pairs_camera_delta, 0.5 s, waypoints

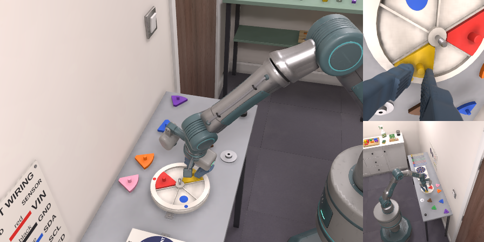R 33 148 1153, -5 48 87, -81 -53 25, 17. Camera 910, -4 -76 -65

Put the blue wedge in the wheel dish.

position x=-24 y=-72 z=+3 rotation rx=-0.8 ry=-13.2 rz=-10.4
